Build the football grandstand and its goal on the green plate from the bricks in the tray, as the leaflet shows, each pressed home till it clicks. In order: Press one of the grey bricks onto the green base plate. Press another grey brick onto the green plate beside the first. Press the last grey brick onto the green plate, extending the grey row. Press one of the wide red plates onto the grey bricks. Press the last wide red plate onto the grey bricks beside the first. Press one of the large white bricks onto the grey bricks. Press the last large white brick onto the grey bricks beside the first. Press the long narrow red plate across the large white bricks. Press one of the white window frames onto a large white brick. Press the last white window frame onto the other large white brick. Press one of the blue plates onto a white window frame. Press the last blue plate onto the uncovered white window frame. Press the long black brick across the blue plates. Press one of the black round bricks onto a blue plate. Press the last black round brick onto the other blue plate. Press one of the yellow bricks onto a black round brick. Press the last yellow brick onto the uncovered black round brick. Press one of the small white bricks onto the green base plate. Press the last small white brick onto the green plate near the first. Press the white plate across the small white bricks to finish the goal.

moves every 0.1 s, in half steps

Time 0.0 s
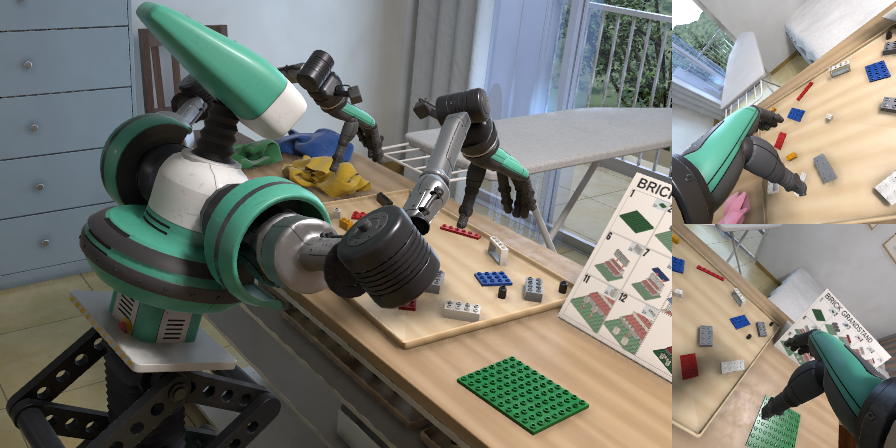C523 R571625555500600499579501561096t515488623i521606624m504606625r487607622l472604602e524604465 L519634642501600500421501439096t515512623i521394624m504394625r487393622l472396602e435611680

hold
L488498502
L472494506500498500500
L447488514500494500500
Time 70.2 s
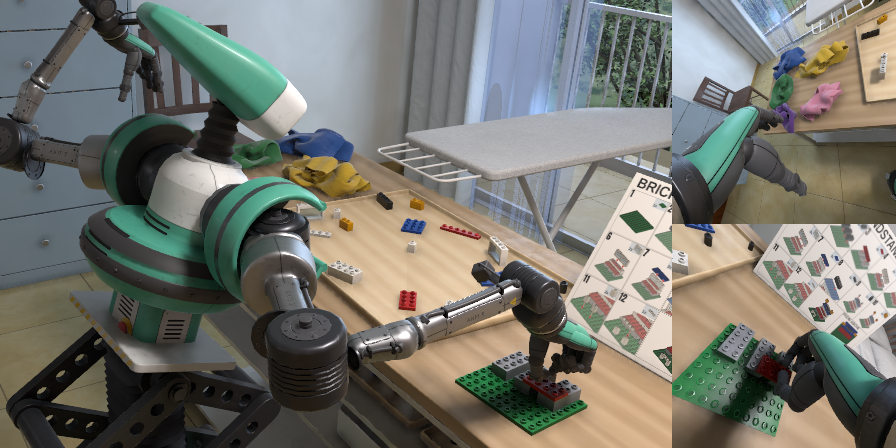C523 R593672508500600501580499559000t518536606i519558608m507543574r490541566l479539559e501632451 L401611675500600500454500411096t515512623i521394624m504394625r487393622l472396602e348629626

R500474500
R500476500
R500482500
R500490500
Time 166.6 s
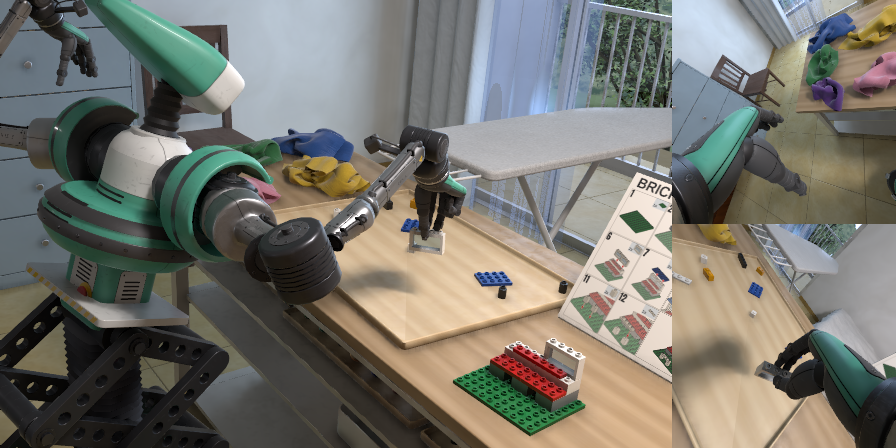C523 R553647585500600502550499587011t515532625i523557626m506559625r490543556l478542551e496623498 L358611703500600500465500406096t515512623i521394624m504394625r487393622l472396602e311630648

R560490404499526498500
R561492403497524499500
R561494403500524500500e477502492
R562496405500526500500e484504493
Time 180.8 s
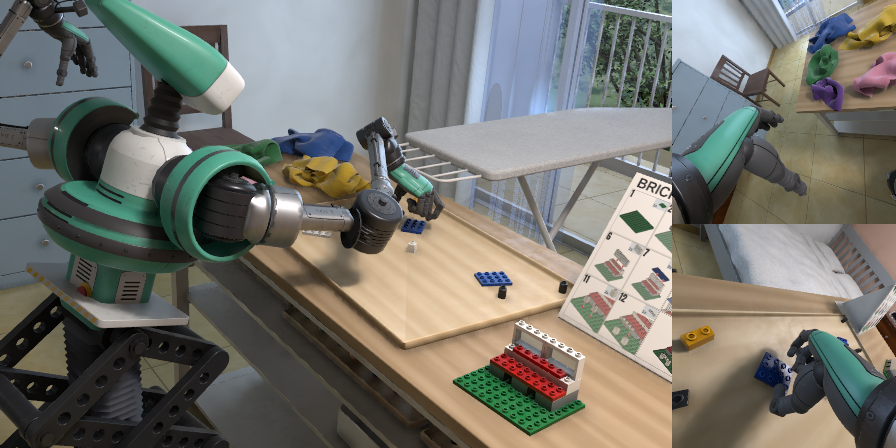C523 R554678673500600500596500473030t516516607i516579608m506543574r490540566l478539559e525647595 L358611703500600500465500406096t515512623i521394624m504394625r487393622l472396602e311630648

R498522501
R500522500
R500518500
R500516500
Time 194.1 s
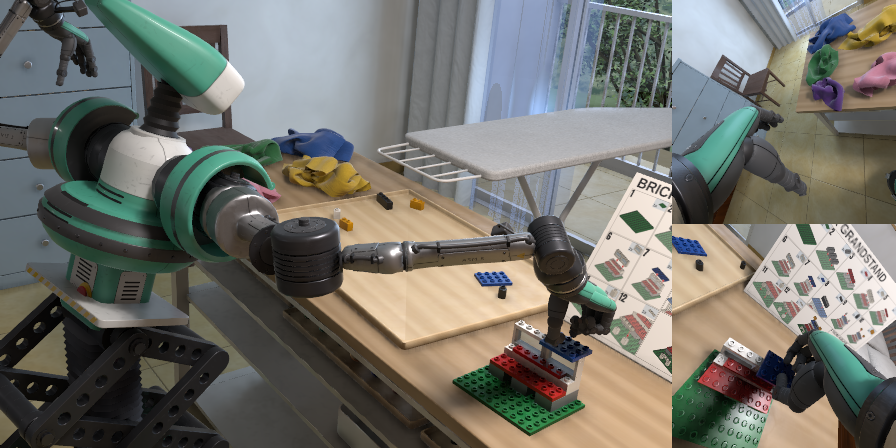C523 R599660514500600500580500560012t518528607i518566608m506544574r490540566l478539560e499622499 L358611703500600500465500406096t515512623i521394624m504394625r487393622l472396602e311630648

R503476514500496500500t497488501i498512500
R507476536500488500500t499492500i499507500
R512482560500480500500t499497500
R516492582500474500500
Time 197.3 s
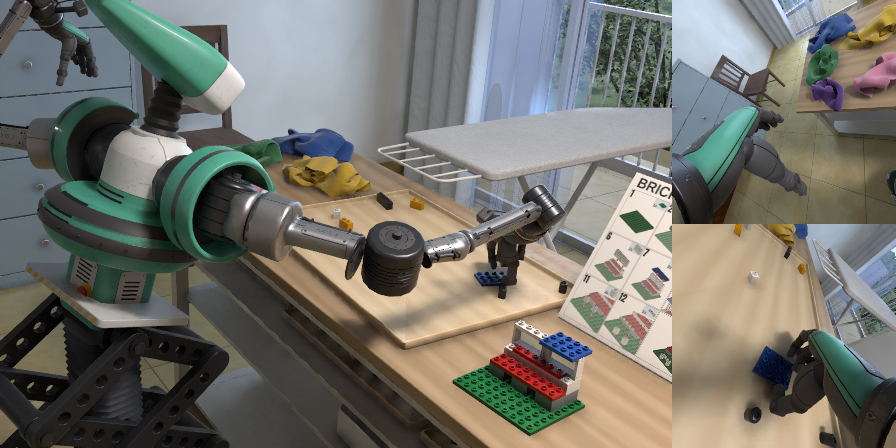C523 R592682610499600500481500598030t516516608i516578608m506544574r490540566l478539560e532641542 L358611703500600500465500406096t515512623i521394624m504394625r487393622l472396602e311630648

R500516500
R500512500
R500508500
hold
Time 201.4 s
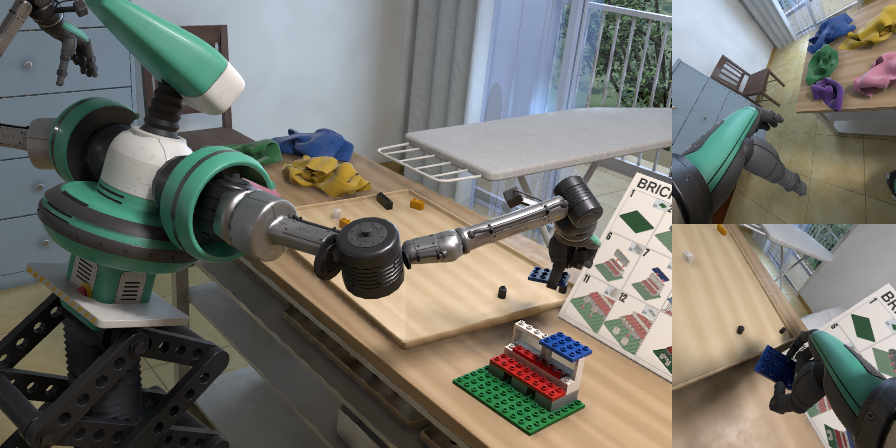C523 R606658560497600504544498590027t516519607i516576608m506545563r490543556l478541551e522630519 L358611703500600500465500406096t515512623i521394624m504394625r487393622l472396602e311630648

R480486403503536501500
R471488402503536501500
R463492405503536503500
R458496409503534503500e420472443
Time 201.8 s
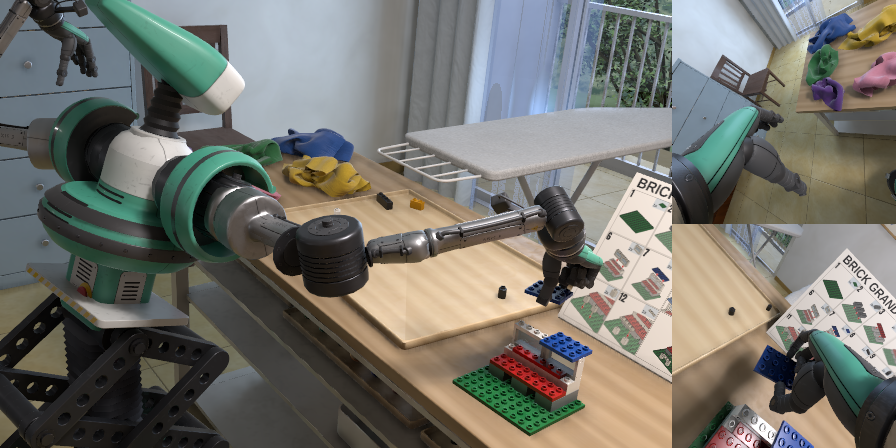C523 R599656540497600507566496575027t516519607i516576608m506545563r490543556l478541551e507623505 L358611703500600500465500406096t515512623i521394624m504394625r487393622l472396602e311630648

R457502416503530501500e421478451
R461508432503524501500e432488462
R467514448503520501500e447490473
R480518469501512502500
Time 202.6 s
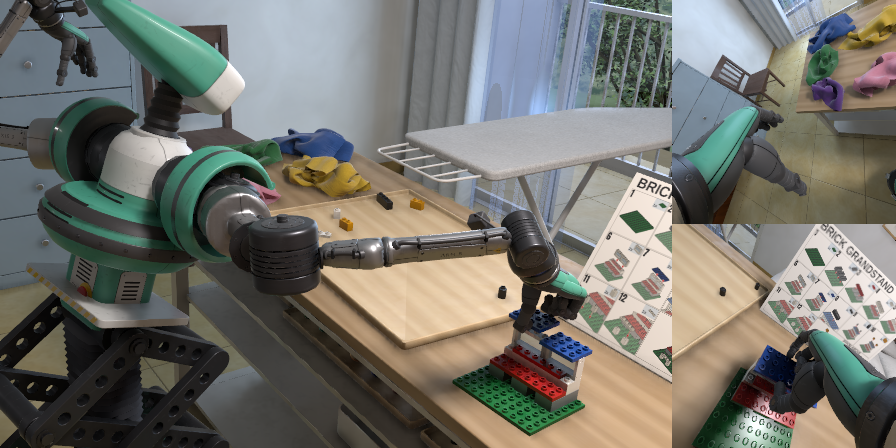C523 R591659525498600510579495561027t516519607i516576608m506545563r490543556l478541551e491620496 L358611703500600500465500406096t515512623i521394624m504394625r487393622l472396602e311630648

hold
R500504500501498502500
R502508499501498504500
R502512499503498503500
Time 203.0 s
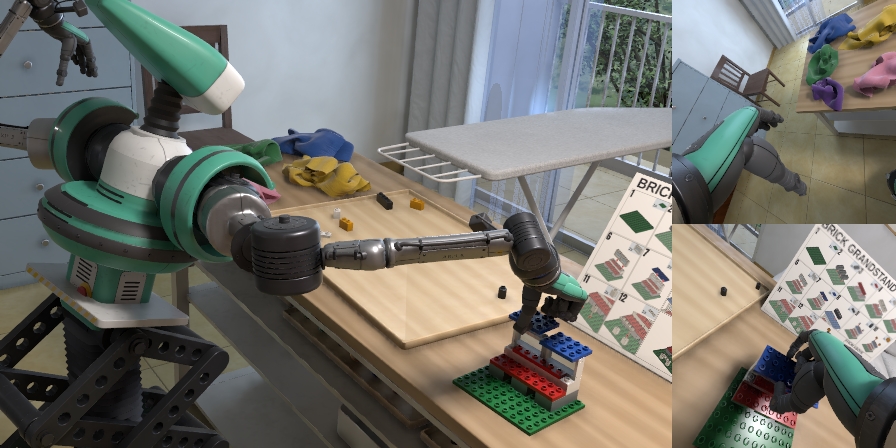C523 R591660525497599510579496562027t516519607i516576608m506545563r490543556l478541551e492620496 L358611703500600500465500406096t515512623i521394624m504394625r487393622l472396602e311630648

R502512499
R500510500500500500500
R500508500
R500508500
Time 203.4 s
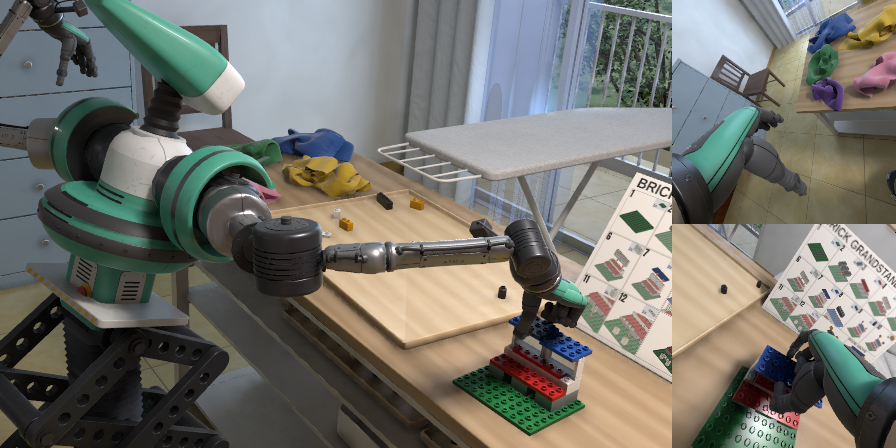C523 R591663525496599511578496562027t516519607i516576608m506545563r490543556l478541551e492620496 L358611703500600500465500406096t515512623i521394624m504394625r487393622l472396602e311630648

R500508500
hold
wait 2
Rt500503499i501496499
Rt500501500i500499500
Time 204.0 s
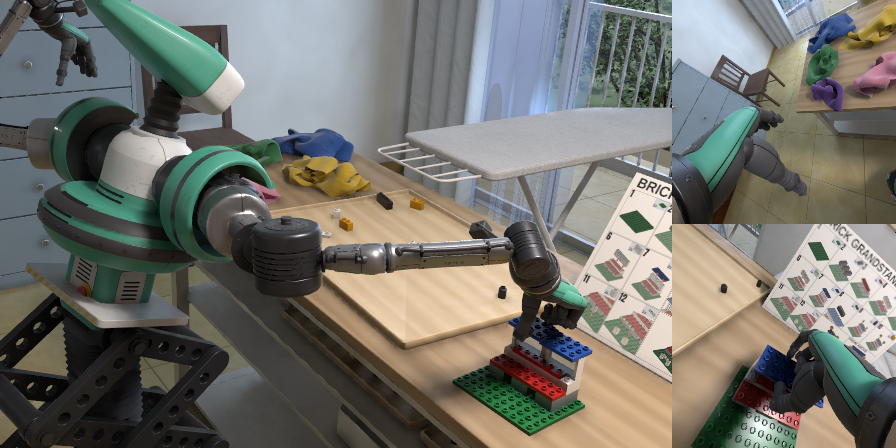C523 R591663525497599511579496562027t516519607i516576608m506545563r490543556l478541551e492621496 L358611703500600500465500406096t515512623i521394624m504394625r487393622l472396602e311630648

Rt499499500i500501500
Rt499498501i500502500
R500500500t499498501i500503500
hold
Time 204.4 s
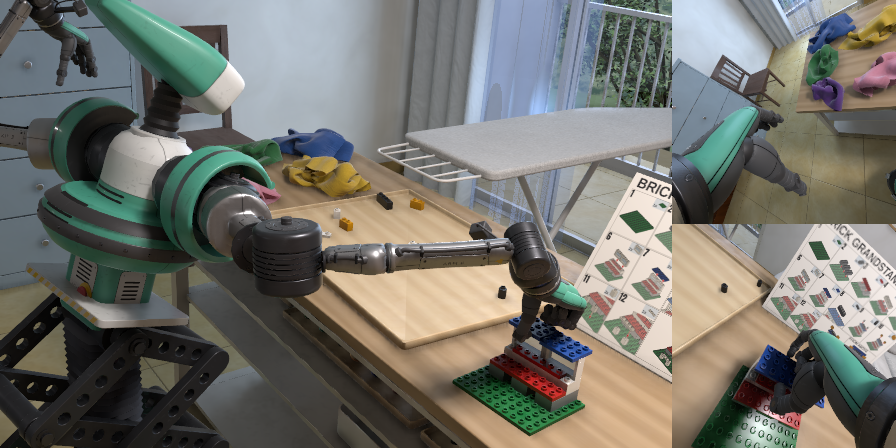C523 R591664525496599511578496562030t516517607i516578608m506545563r490543556l478541551e492621496 L358611703500600500465500406096t515512623i521394624m504394625r487393622l472396602e311630648

Rt500499500
Rm500499505r500500503l500500503
Rm500498507r500499503l500499503
R500498500i500499500m500499507r500498507l501498506
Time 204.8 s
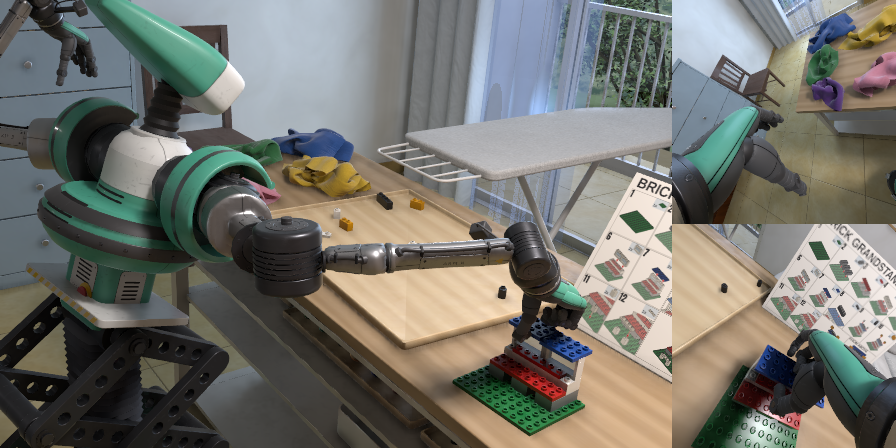C523 R591663525496599511578496562030t516516607i516579608m506543569r490542559l478541553e492621496 L358611703500600500465500406096t515512623i521394624m504394625r487393622l472396602e311630648

R500494500m500500506r500499504l500499503
R500490500
R500488500r500500502l500500502
R498486501m500500501
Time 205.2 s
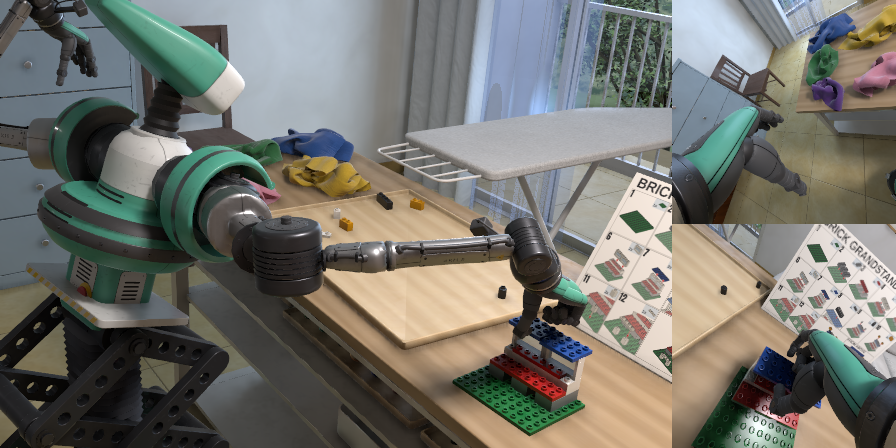C523 R591662525496599511578496562030t516516607i516578608m506543573r490541563l478540557e492620496 L358611703500600500465500406096t515512623i521394624m504394625r487393622l472396602e311630648

R498486501r500500502
R500492500m500500501r500500502l501500501
Rl501500501
hold
Rr500499501l500499501
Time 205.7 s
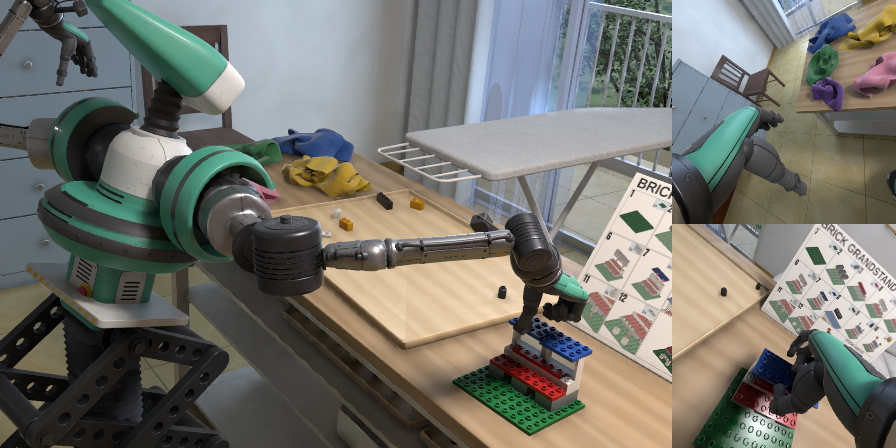C523 R591660525496599511578496562030t516516607i516578608m506543574r490541565l479540559e492620496 L358611703500600500465500406096t515512623i521394624m504394625r487393622l472396602e311630648

Rt501504499i501495500
Rt501510499i501489500
Rt501512500i501488500
Rt501510500i501488500
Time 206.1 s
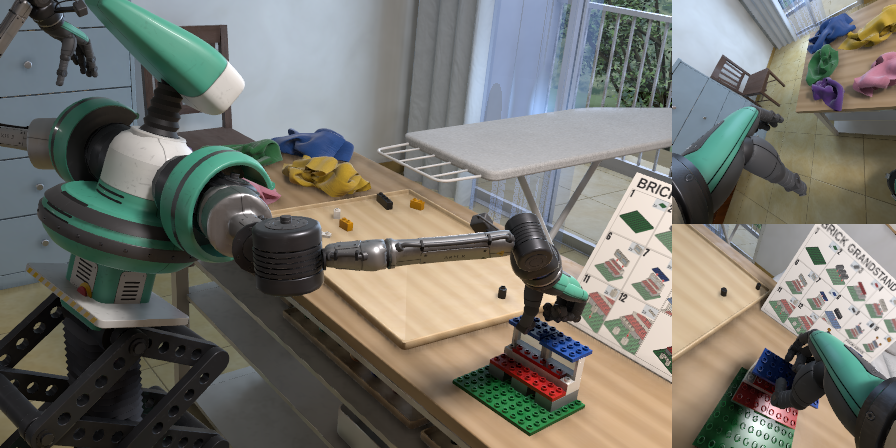C523 R591660525496599511578496562014t517526607i517567608m506543574r490540566l478539560e492620496 L358611703500600500465500406096t515512623i521394624m504394625r487393622l472396602e311630648

Ri502489500
Ri501495500
Rt500505500i500495500
Rt500507500
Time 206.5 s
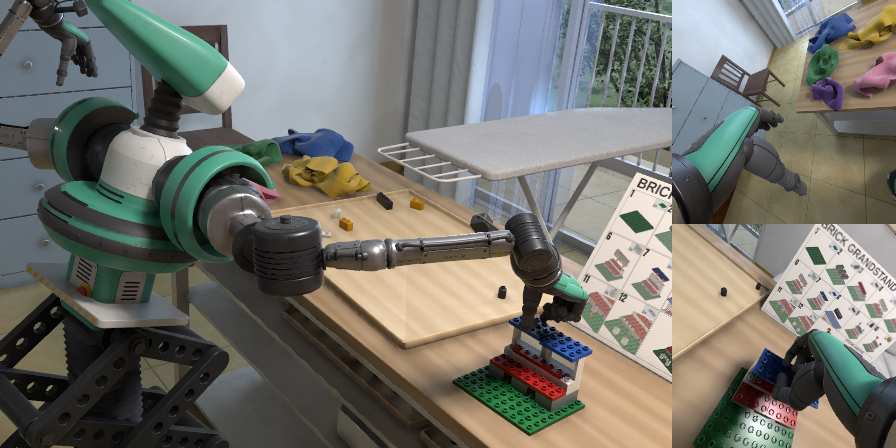C523 R591660525496599511578496562004t517532607i518558608m506543574r490540566l478539560e492620496 L358611703500600500465500406096t515512623i521394624m504394625r487393622l472396602e311630648

Rt500500498i501494497m500500499r500500499l501501499
Rt500498499i500499499m499500500r500501500l501500500
Rt500502500i500501500
Rt500503501m500500501
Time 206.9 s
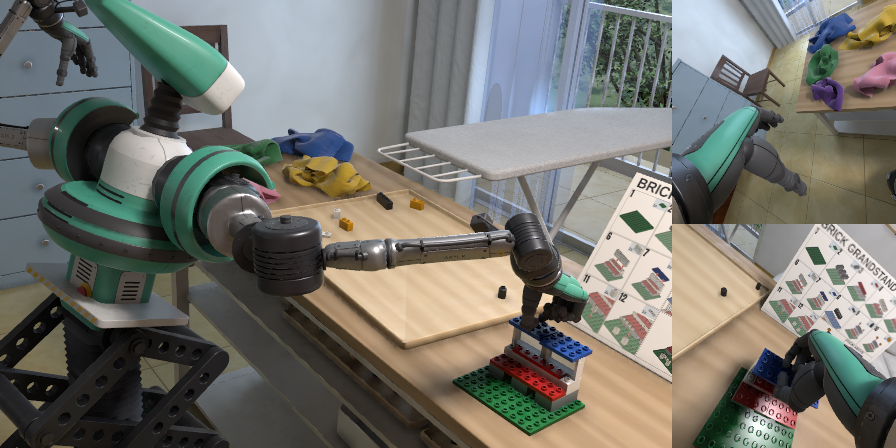C523 R591660525496599511578496562001t517534606i519557607m506543574r490541566l479539560e492620496 L358611703500600500465500406096t515512623i521394624m504394625r487393622l472396602e311630648

Rt500504500
Rt501504497i501494497m500500498r500500499l500501499
R497500503493502498500t500501500i500500501m500500499r500499500l500501500
R492500512483504494500t500502499i500497499r500500499l500500499
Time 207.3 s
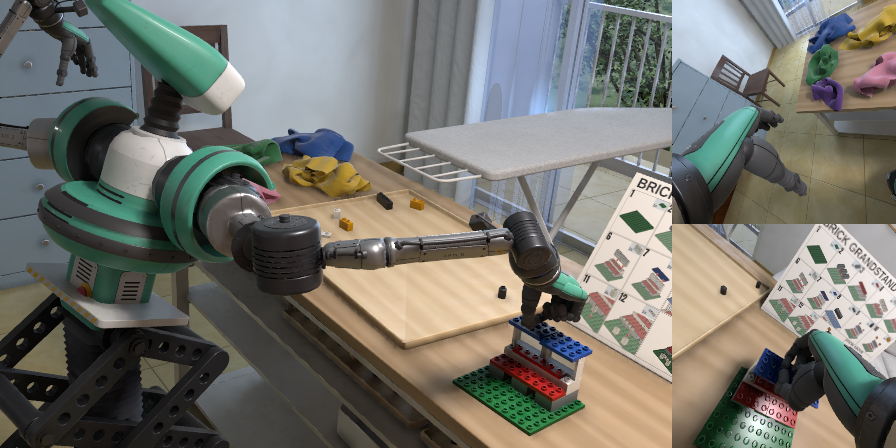C523 R591660526497600507579498561000t518538605i519555607m506543573r490540566l479539559e492620496 L358611703500600500465500406096t515512623i521394624m504394625r487393622l472396602e311630648

R491502514480504493500t499499501i499503501m500500501r500500501l500500501
R495506508t500499501
R499510503
R500512500
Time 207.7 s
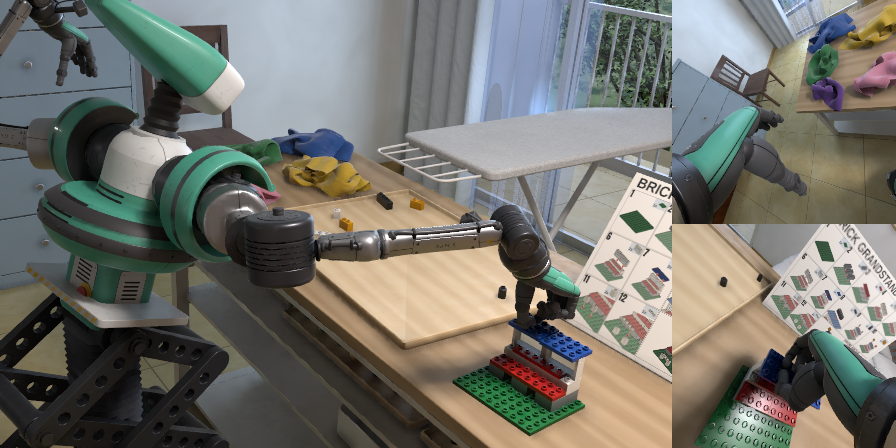C523 R590662527500600500580500560000t518537606i519557607m506543574r490540567l479539560e490617496 L358611703500600500465500406096t515512623i521394624m504394625r487393622l472396602e311630648

R500512500
R500516500i500501501
R500520500
R502524499i500501502
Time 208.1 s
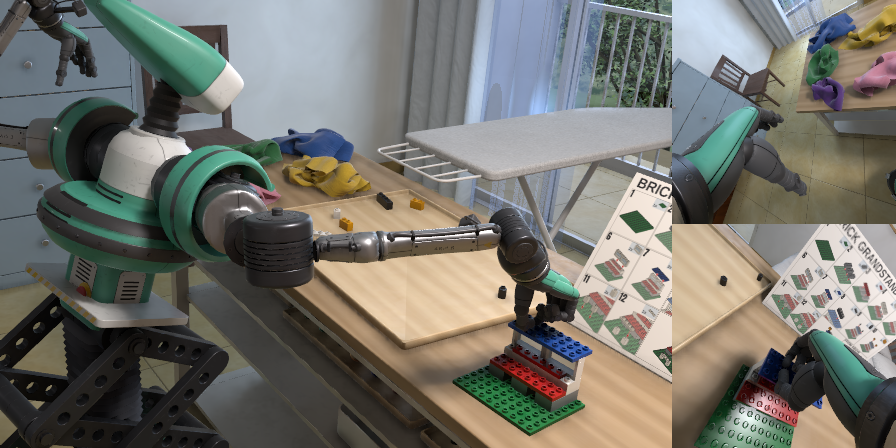C523 R590663527501600501580499560000t518538605i519557607m506543574r490540567l479539560e489618495 L358611703500600500465500406096t515512623i521394624m504394625r487393622l472396602e311630648

R500524500
Rt500499501i500499500r500500499l500500499
R503512501t500502501i500497499m500500498r500500497l500500498
R503496501t500504500i501495498m500500497l501500497
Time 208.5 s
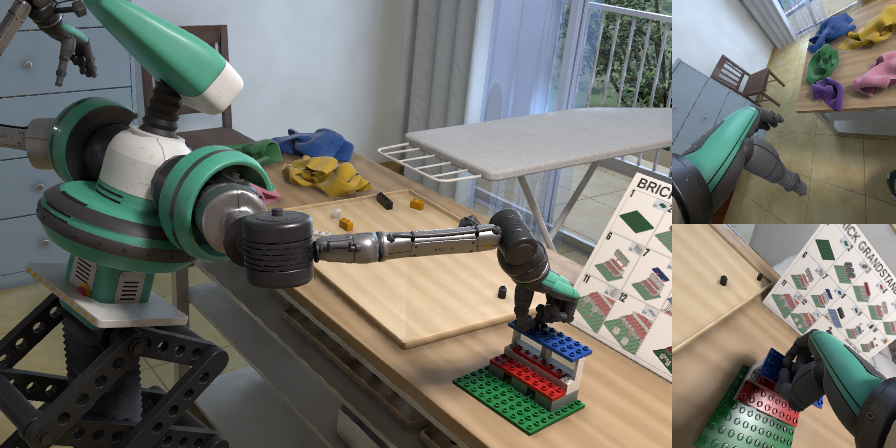C523 R590663527500600501580499560000t518539605i519556607m506543573r490540565l479539559e489618495 L358611703500600500465500406096t515512623i521394624m504394625r487393622l472396602e311630648

R501488502m500500497r500500497
R498486501m500500497r500500497l501501497
Ri500497499m500500497r500500497
Rt500502499i500498499m500500497r500500497l500500498
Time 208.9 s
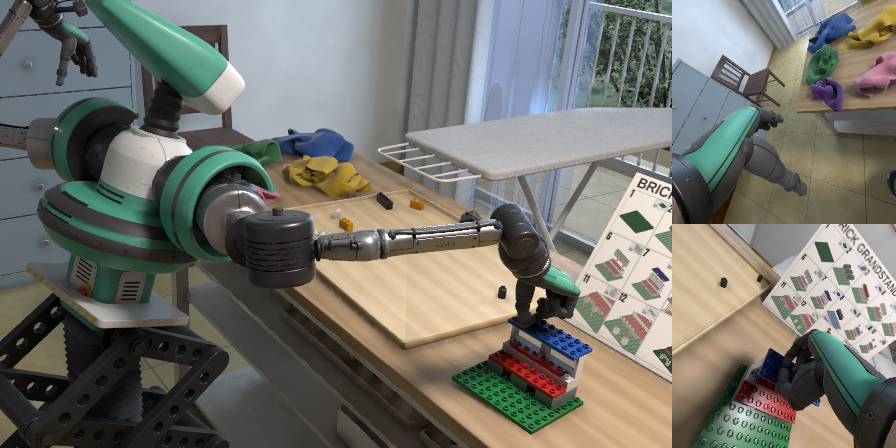C523 R589661527500600500580500560000t518539606i519554607m506543569r490540561l479540555e490617496 L358611703500600500465500406096t515512623i521394624m504394625r487393622l472396602e311630648

Rt500501499i500499500m500500497r500501498l500500498
Rt499496501i499504501m500500502r500500502l500500502
Rl500499503
R500500500m500500503
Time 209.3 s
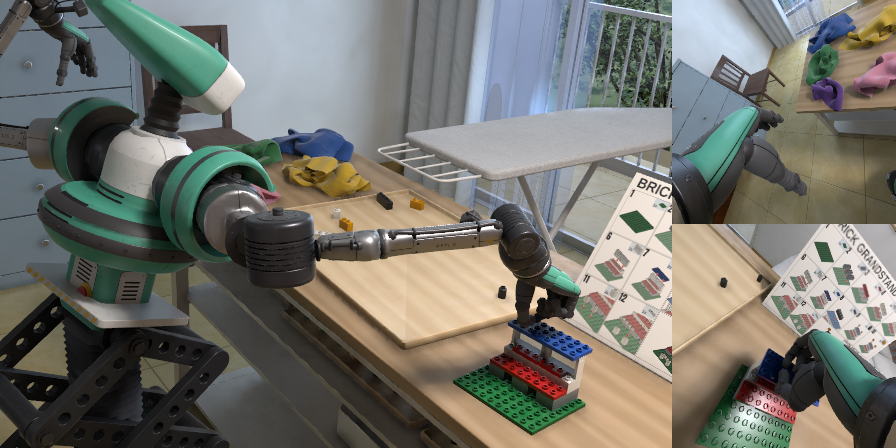C523 R590661527500600500580500560000t517537606i518557608m506543570r490540563l479539557e490617496 L358611703500600500465500406096t515512623i521394624m504394625r487393622l472396602e311630648

R500496500t500498501i500502501m500500502r500500502l500500502
R500492500i500501500m500500502r500500502l500500502
R500490500i500501500m500500502r500500502
R500490500m500500502r500500502
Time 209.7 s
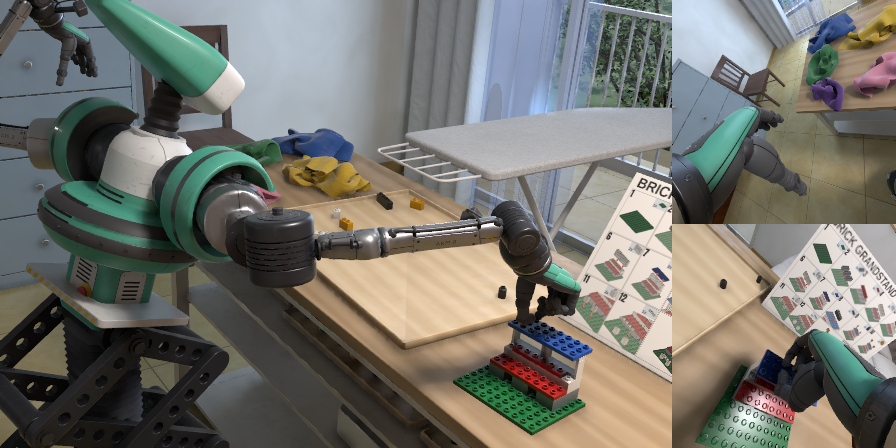C523 R590660527500600500580500560000t517536607i518559608m506543572r490540565l478539559e490617496 L358611703500600500465500406096t515512623i521394624m504394625r487393622l472396602e311630648

R500492500m500500502l500500501
hold
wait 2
Rt500499501i500501502m500500501
Rt501493507i499509510m499501507
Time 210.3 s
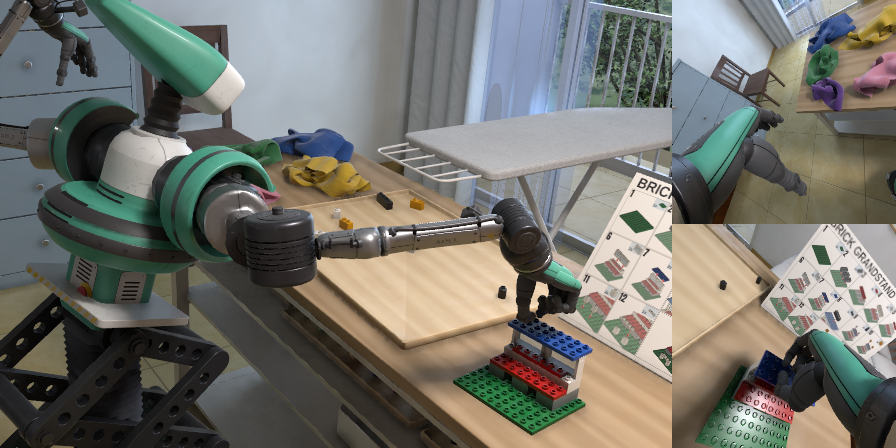C523 R590659527500600500580500560002t517535607i518560610m506543575r490540566l478539560e490617496 L358611703500600500465500406096t515512623i521394624m504394625r487393622l472396602e311630648

Rt500480516i498525517m498511531
Rt501461516i501538514m499540547
Rt500462509i505532506m500553541
Rt498474500i505520498m502548518
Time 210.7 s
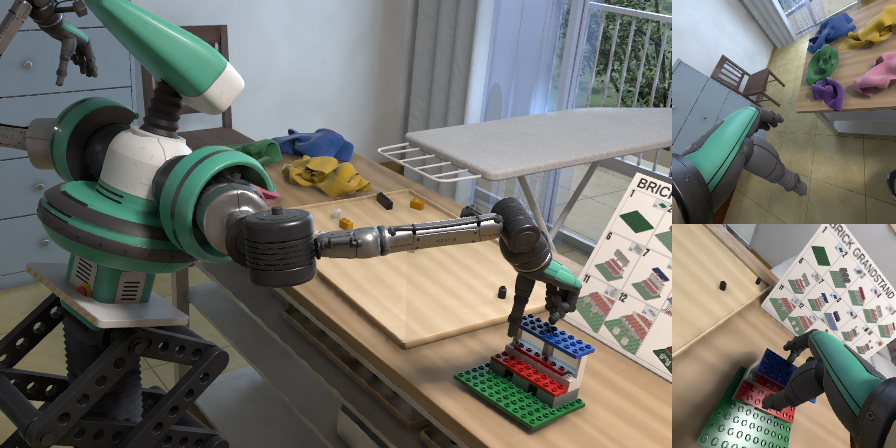C523 R590658527500600500580499560084t518494625i520600626m505586625r490540566l478539560e490617496 L358611703500600500465500406096t515512623i521394624m504394625r487393622l472396602e311630648

Rt497489498i505508498m502530504
Rm501516499
Rm500506499
R500498500m500501500
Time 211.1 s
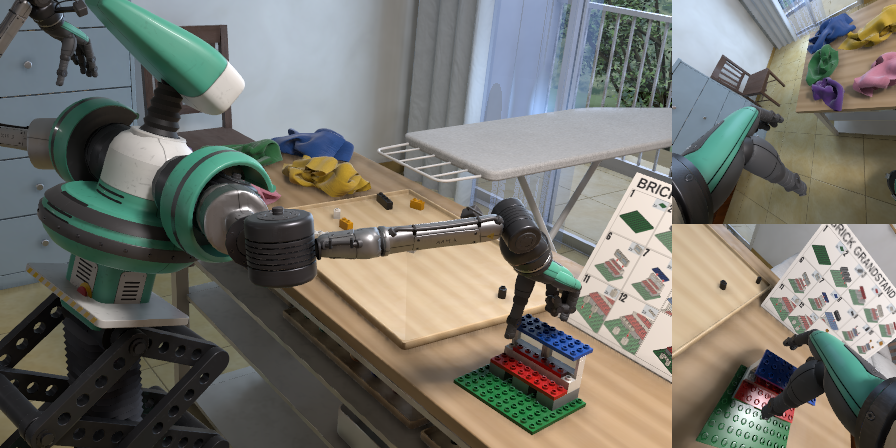C523 R590659527500600500580500560096t515488623i524606624m506608625r490540566l478539560e490617496 L358611703500600500465500406096t515512623i521394624m504394625r487393622l472396602e311630648

hold
R498496507t500509501i500495501m500494500
R495486519500502500500t500515501i500489501m500488500
R488480541t500515501i500488501m500489500
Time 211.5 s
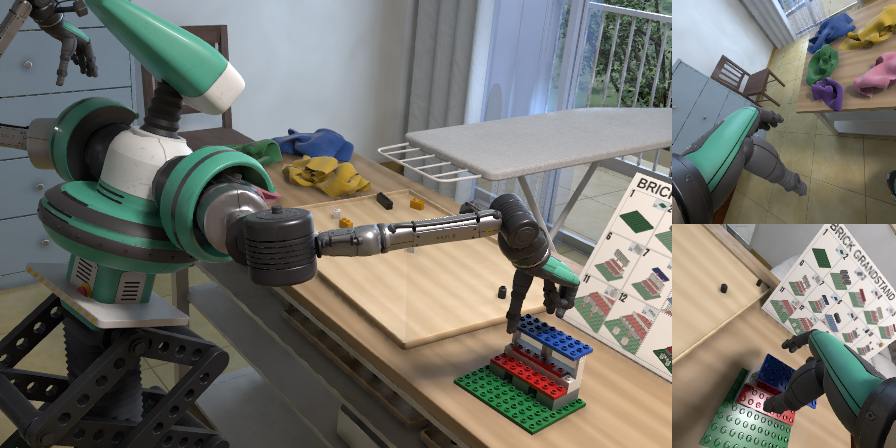C523 R589657530500600500580500560083t515499624i524596627m506599625r490540566l478539560e490617496 L358611703500600500465500406096t515512623i521394624m504394625r487393622l472396602e311630648

R479480568500504500500t500512500i500492499m500488500
R472486590498504501500t500513500i500492499m500488500
R471490603498504501500t500514500i500490500m500488500
R471494608500504500500t500514500i500489500m500488500
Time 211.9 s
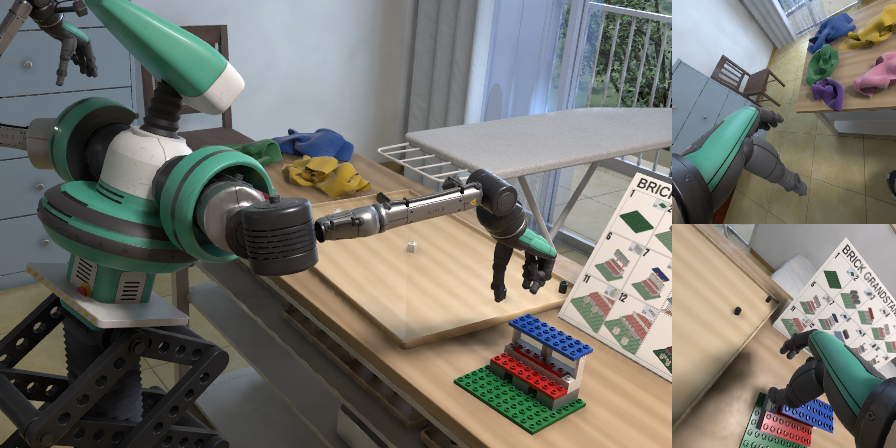C523 R584654549500600499582501557054t515515624i524584626m506584626r490540566l478539560e489613497 L358611703500600500465500406096t515512623i521394624m504394625r487393622l472396602e311630648

R469496608502506499500t500510500i500488500m500488500
R469498608t500503500i500489500m500488500
R469500608500504500500t500501500i500495500m500494500
R470500610500506500500t500502500i500495500m500496500
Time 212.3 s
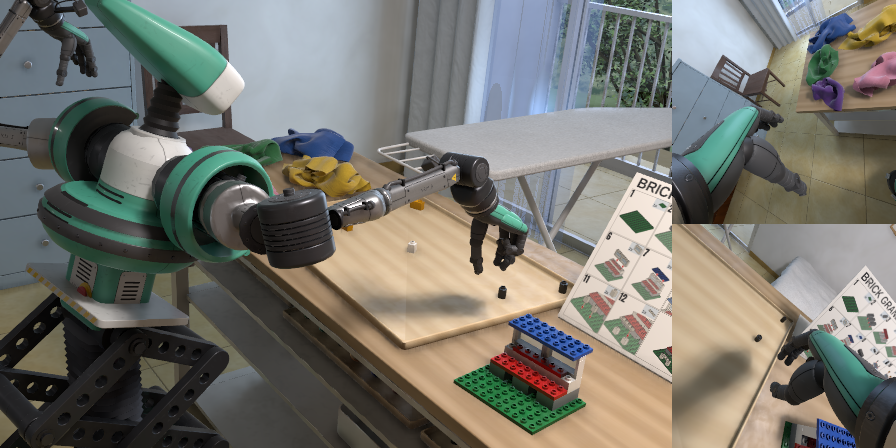C523 R577654572500600499584500555036t515521624i524573626m506572626r490540566l478539560e495611499 L358611703500600500465500406096t515512623i521394624m504394625r487393622l472396602e311630648

R469502608500506500500t500507499i500496499m500497499r500500499l501500499e555522526
R469502608502504499500t500501500i500498500m500498500r499500500l501500500
R471502608502504499500t500504499i500497499m500497499
R471504608500506500500t500498500i500500501m500501500r500500501
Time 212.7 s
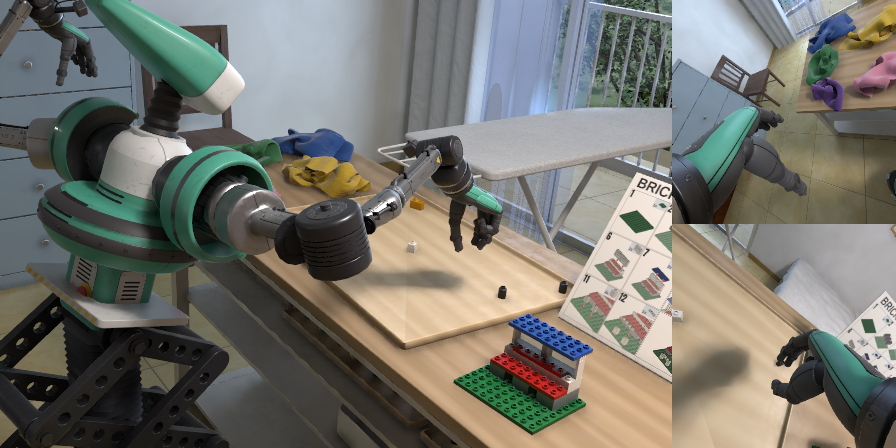C523 R571655595500600500586500551028t515526624i524569625m506568625r490540566l479539559e508618506 L358611703500600500465500406096t515512623i521394624m504394625r487393622l472396602e311630648

R469504608500506500500i500500501m500501500
R471506608500506500500i500501500
R471506608500504500500e573596607
R472506610500504500500e559576614
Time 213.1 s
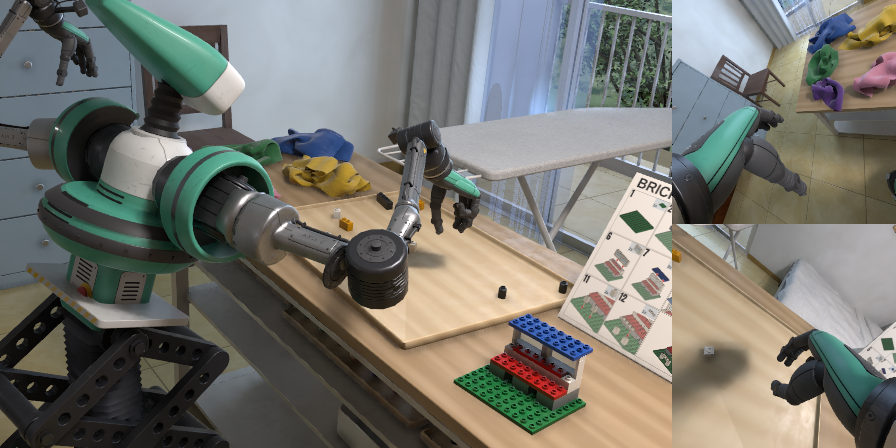C523 R565656617500600500588500548031t515524624i524570625m506570625r490540566l479539560e525637525 L358611703500600500465500406096t515512623i521394624m504394625r487393622l472396602e311630648

R470506610500504500500
R468508611500504500500
R467508609500504500500
R469510608502506499500
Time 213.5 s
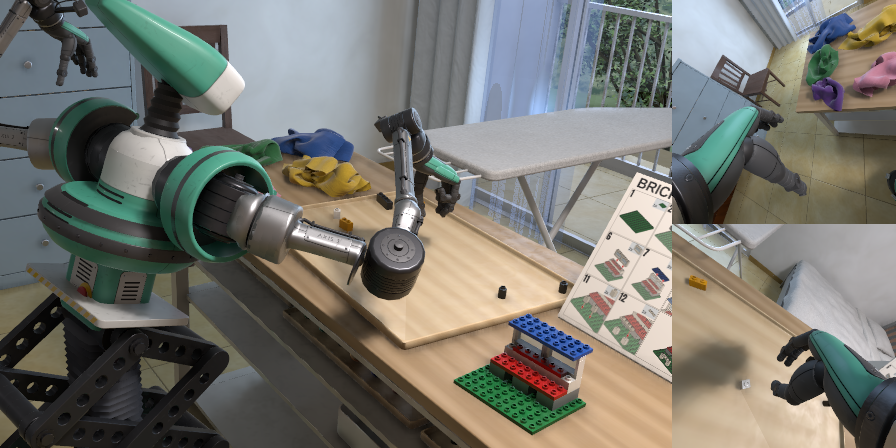C523 R558658641499600500589501545031t515524624i524570625m506570625r490540566l479539560e533647550 L358611703500600500465500406096t515512623i521394624m504394625r487393622l472396602e311630648

R469510608502506499500
R469512608499504498500
R469510608499504498500
R469512608502504499500e483492601
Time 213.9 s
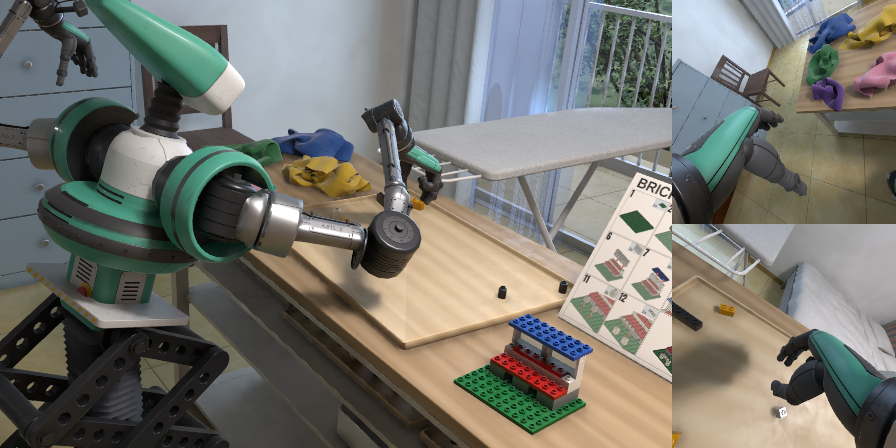C523 R552660664500600499591501542031t515524624i524570625m506570625r490540566l479539560e532649574 L358611703500600500465500406096t515512623i521394624m504394625r487393622l472396602e311630648

R469514608502504499500e477488597
R471514608502504499500e471486597
R469518608502506499500e462488596
R470520606502506499500e456484592
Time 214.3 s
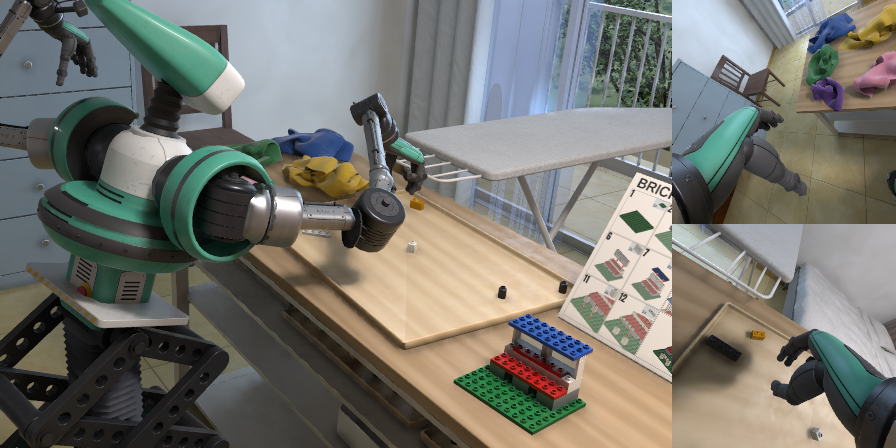C523 R546663686500600499592501538031t515524624i524570625m506570625r490540566l479539560e526646594 L358611703500600500465500406096t515512623i521394624m504394625r487393622l472396602e311630648

R473522603502504499500
R477522590502504499500
R479522574
R486522553502502499500
